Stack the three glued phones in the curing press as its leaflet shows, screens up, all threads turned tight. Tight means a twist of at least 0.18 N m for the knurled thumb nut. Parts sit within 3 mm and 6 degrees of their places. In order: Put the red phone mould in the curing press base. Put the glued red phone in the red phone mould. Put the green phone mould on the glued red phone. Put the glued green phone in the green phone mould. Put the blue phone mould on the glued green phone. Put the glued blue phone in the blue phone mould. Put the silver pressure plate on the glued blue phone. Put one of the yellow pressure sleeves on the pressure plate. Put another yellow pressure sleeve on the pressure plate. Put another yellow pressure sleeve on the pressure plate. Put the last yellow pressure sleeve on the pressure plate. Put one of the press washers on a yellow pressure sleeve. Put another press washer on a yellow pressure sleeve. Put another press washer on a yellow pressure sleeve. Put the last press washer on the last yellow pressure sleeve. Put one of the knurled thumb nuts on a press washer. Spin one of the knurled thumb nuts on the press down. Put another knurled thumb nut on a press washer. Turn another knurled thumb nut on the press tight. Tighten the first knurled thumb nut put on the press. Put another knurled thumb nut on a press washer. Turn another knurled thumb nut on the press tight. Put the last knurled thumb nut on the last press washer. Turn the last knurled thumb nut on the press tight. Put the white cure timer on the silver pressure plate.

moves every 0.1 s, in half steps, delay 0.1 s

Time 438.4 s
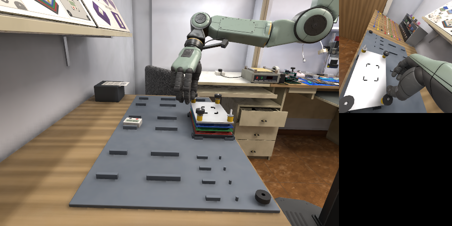C521 R518548413501600500452500412030t525535648i531584650m508584649r487549579e611490419

R518500545t494493501
R538502527t497492501
R544500506t500492501
R538500483t503494501
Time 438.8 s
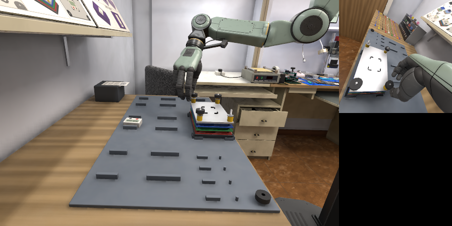C521 R522548421500600500452500412035t514530648i531584650m508584649r487549579e612490422

R526502467t505497501
R506502456t506500501
R486500457t505504500
R465500470t503507500
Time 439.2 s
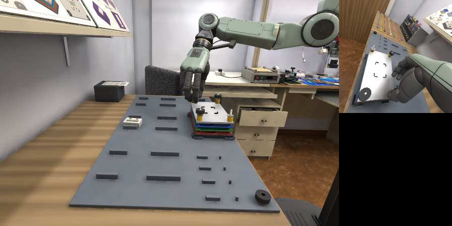C521 R526548415500600500452500412044t520521650i531584650m508584649r487549579e618493419

R450500489t500508499
R452498516t496508499
R467500541t492503499
R493502548t492498500
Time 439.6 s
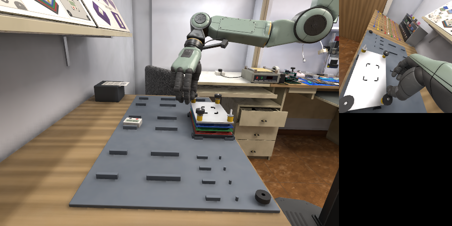C521 R518548414501600500452501412030t524535648i531584650m508584649r487549579e611490419

R518500545t494494501
R541500533t498492501
R549500518t500493501
R531500507t502496500
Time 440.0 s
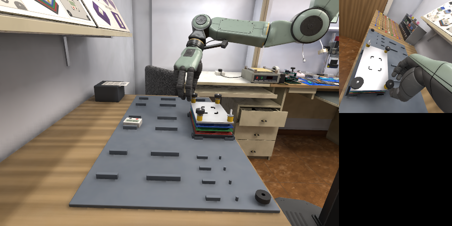C521 R522549422500600500452500412036t516530648i531584650m508584649r487549579e612490422

R509500503t503499500
Rt503501500
hold
hold
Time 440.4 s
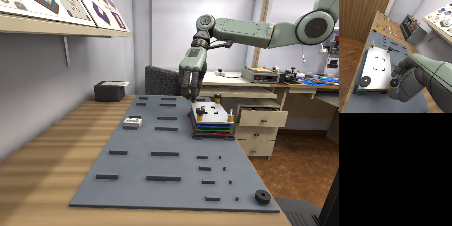C521 R525549423500600500452500412037t519528649i531584650m508584649r487549579e616492422

hold
R506498476
R508500456
R500500450
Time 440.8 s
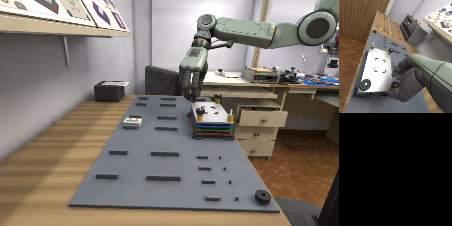C521 R526548419500600500452500412038t519527649i531584650m508584649r487549579e616492421

R484500455
R465500470t499506500
R452500490t498507499
R454500517t496505499
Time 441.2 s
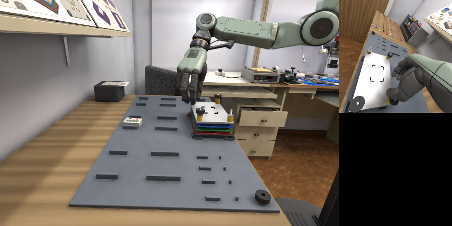C521 R522549411501600500452501412037t524528649i531584650m508584649r487549579e616492418

R470500541t494501500
R496500548t496498500
R521500545t497495501
R541500530t500496501
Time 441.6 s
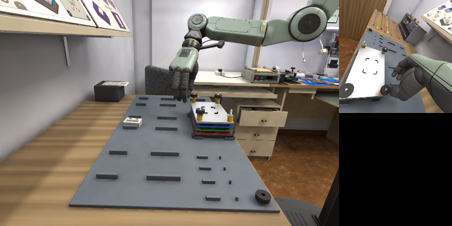C521 R517549418500600500452500412032t518533648i531584650m508584649r487549579e609489421

R547500517t502495501
R531500507t504497500
hold
Rt501500500
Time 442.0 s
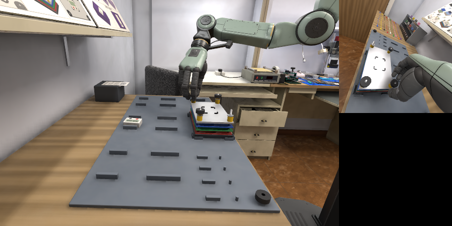C521 R525549423500600500452500412037t518528649i531584650m508584649r487549579e616492421

hold
Rt500501500
hold
R501496501t500504500i500496500m500497501
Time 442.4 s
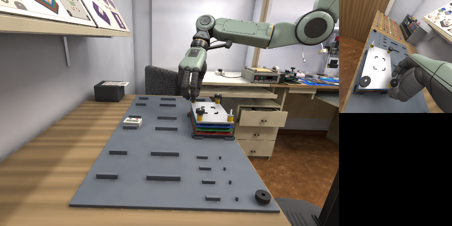C521 R525549423500600500452500412037t519528649i531584650m508584649r487549579e615492422

R502494504t500507500i500492500m500494501
R500496506t500510500i500490500m500491500
R500500503t500511500i500492500m500490500
Rt500504500i500494500m500494500
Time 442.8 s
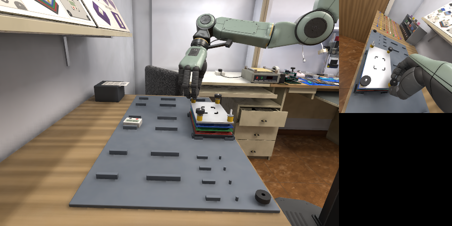C521 R525548423500600500452500412021t519537649i531576651m508576650r487549579e615492422

Rt500501499i500497499m500499499
R500500500t502515495i499490497m500494497r500500499
Rt503529489i497484494m499487494r500500496
R501500501500508500500t505539483i496479492m499482492
R501500499500524500500m499483492r500500496
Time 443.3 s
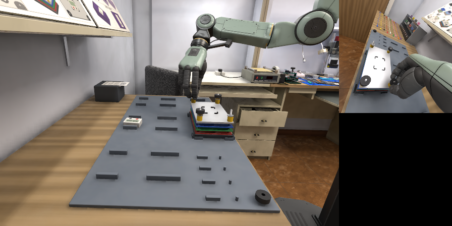C521 R525548423500600500452500412016t519539648i531574650m508573650r487549578e615491422

R501500499500542500500t506538483i497478491r500500497
R501500499500562500500r500500497
R501500499500572500500i496479492r500501497
R501500499501572501500
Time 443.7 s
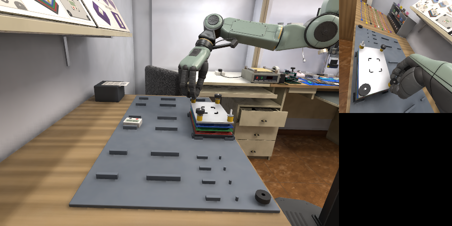C521 R525548423501600500427500431014t518540648i533573650m508572649r487549573e624495418

R501500499501568501500t506536484i495480492m499484492r500501497
R501500499501564501500
R501500499501560501500t506535485r500501497
R500500497501556501500
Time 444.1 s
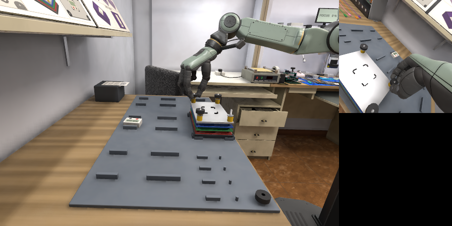C521 R526548423500600499403500477014t518540648i531574650m508572649r486550569e636498412

R499500499501554499500
R499500499501554499500
R499500499501554501500
R499500499501554501500
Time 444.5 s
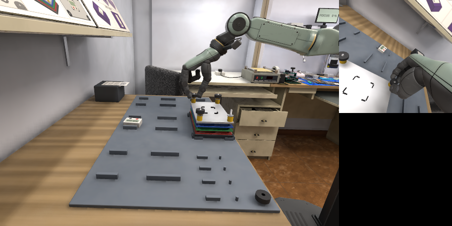C521 R526548423501600500402501519014t518539648i531574650m508572649r486551568e640498410

R499500499500556500500
R499500499501556499500
R499500499501558499500
R499500499501564499500
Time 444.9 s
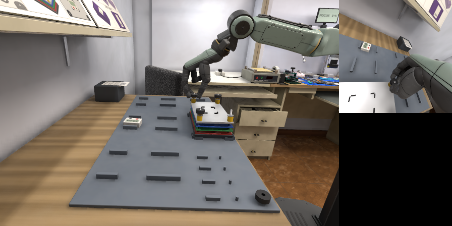C521 R526548423500600500418500557014t518539648i531574650m508572649r486551568e639498408

R499500499501568499500
R499500499501572499500
R497500500500576497500
R497500500499580499500t507535485m499485493r500501500
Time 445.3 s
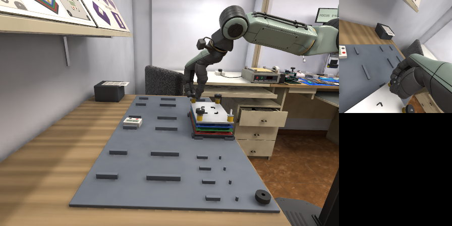C521 R526548423499600500457500590014t518539648i531573650m508572649r486551568e628496406

R497500500500582497500t507532487i497482493m499486493
R497498500500560497500t503515496i498492498m500494498
R499498501500526497500t500499500i499500500m501500500r500499500
Ri500501500m501500500
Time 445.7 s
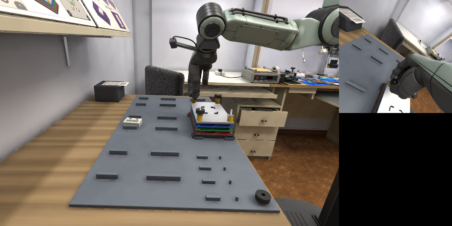C521 R525548423500600500510500599015t518539648i532573650m507572649r486552568e612491403

Rm500500499
Rt501501500i500501500m500501500
Rt500500499i500502500m500502500
Rt501496500i500505500m500505500r500499502
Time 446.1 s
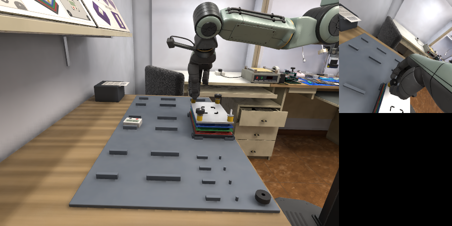C521 R525548423500600500513500599019t518536649i532575650m508574650r486551568e611491403

Ri500504500m500506500r500499506
Rt502497500m500503500r500498507
Rt501499500r500499507
Rt501500500r500499506
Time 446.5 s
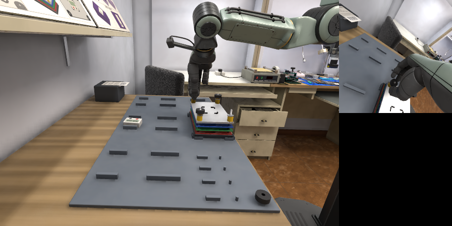C521 R525548423500600500513500599028t519533648i531579650m508579650r487549572e611490403

Ri499499499r500500504
hold
Rr500500501
hold
hold
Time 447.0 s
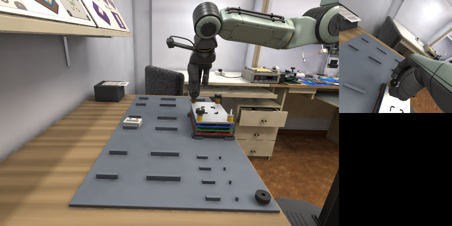C521 R525548423501600500513500599028t520532648i531579650m508579650r487548579e611490403

R500500500500484500500
R500500500500466500500
R501500499500444500500
R503500500499424501500
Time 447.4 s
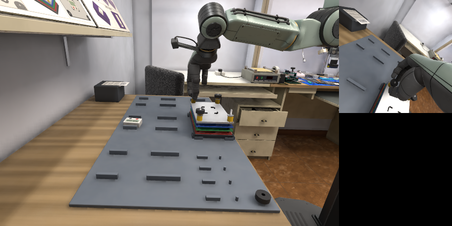C521 R525548423501600500500500600028t520532648i530579649m508579650r487548579e614492403

R501500501499420501500
R501500501500426503500
R500500500500430503500
R500500500499436501500
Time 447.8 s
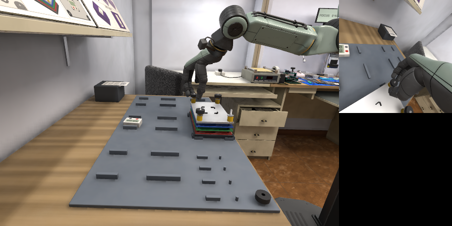C521 R526548423501600500446501584028t520532648i530579649m508579650r487548579e630497406

R500500500499440501500
R501500501499442501500
R500498503499444501500
R499500501499446501500
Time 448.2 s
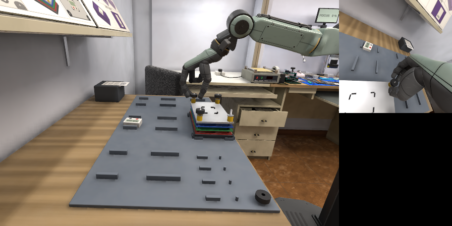C521 R526548423501600500411501545028t520533648i530579649m508579650r487548579e639498409

R499500501499446501500
R500500500500446500500
R500500500500444500500
R500500500499444501500
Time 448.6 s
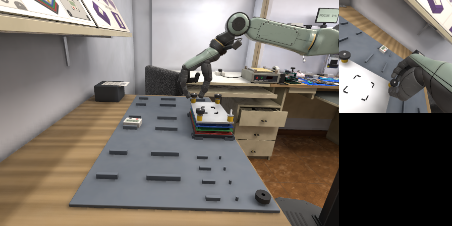C521 R525548423501600500400501505028t520533648i530579649m508579650r487548579e640498410

R500500503499444501500
R500500503500442500500
R499500501500438500500
R500500500499434499500
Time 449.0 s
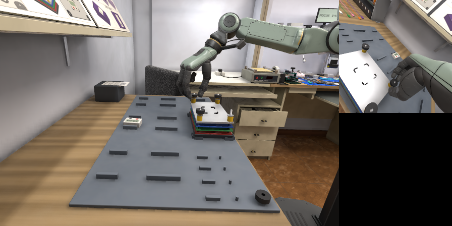C521 R525548423500600500408500461028t520533648i530579649m508579650r487548579e635497413

R500500500499430499500
R499500501501424499500
R499500501501428499500t500502500m500498500
R500498500499456499500t500505500i500496500m500495500
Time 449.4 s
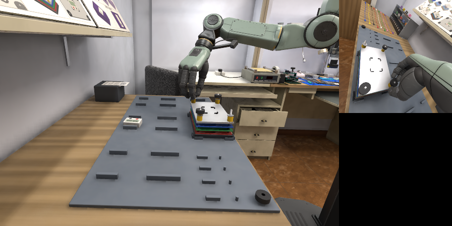C521 R525548423499600501441500419027t520533648i530579649m508579650r487548579e622494419

R501498501t500508500i500493500
R501500501t500504500i500491500m500495500
Rt500498500i500501500m500495500
Rt500502500i500499500m500499500
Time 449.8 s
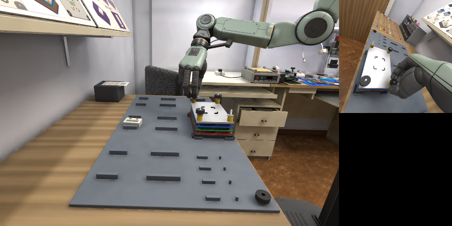C521 R525548423500600500452500412019t520537649i531574650m508574650r487548579e616492422

Rt502518495i499492498m500494497r500500498
Rt503531489i498485495m499487493r500500496
Rt503528490m499488494
R501500499t502528490i497485495m499487495r500500496
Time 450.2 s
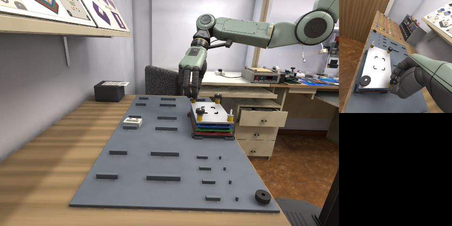C521 R525548423500600500452500412014t520539648i531573650m508572649r487548576e616492422

Rr500500497
Rm500488495r500500497
Rr500501497
R500500500500502500500
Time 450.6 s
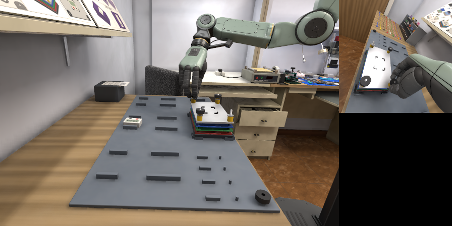C521 R525548423500600500452500413014t519539649i531573650m507572649r487548572e616492422

R500500500500516500500t503527490r500501497
R501500499500532500500
R501500499500542500500i498486495m500489495r500501498
R500502500500546500500
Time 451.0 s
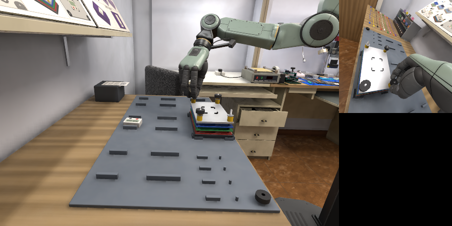C521 R525548423500600500441500419014t518539648i531572650m508572649r487549569e619493420

R500502500500548500500t507530489i497486495m499486494r500502499
R500500500503550500500t508533487i496485494m499484493r500502499
R500500500503550500500t508536485i496483493m499483492
R500500500501548501500t508532487i497484494m499485493
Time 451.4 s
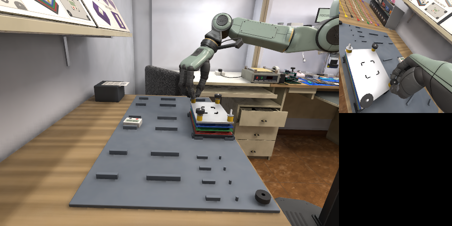C521 R526548423501600500414501450014t517539648i531572650m508572650r487552568e629496416

R500500500500548500500t507525491i498488496m499488495r500500499
R500500500500548500500
R500500500501548501500t507524492m499489495
R500500500501550501500
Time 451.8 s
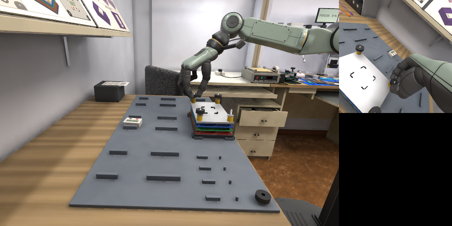C521 R526548423501600500402500480014t518539648i532572650m508573650r487552567e637498412

R499500499500550500500
R499500499500548500500
R500500500500548500500
R500500500500550500500t508527490i496487495m499488495
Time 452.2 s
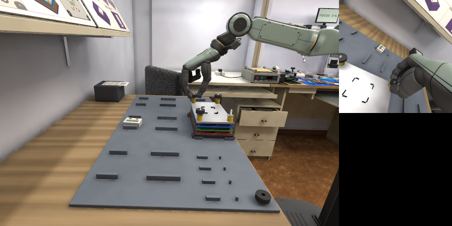C521 R526548423500600500402500522014t518539648i532572650m508572649r487552567e641498410

R499500499500550500500t508523492i497488496m500490496
R499500499501550499500t508524492m500490496
R500500500501550499500t508525491i497487495
R499500499500548500500t508528489i497486494m499488494
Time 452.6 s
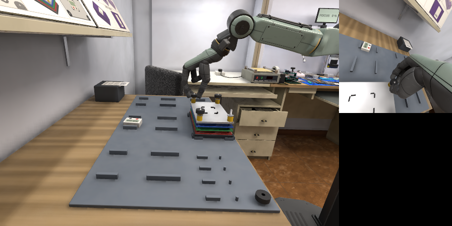C521 R526548423500600500417500556014t519539649i532572650m508572650r487552567e639498408

R499500499500548500500t508531488i497484494m499486494
R499500499500550500500t508528490i497485495m499488495
R499500499500550500500t508533486i496483493m499485493
R499500499500548497500t509537484i496481492m499484492
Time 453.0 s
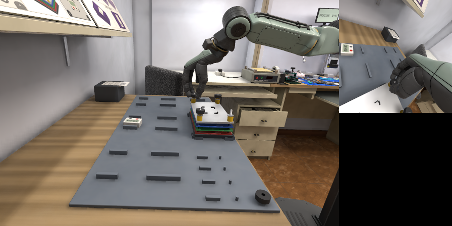C521 R526548423499600500440500580014t519539648i532572650m508572649r487552567e633497407

R500500500500550497500t509536484
R500500500499550499500t509535485m500485493
R499500501499548499500
R499500501500548500500
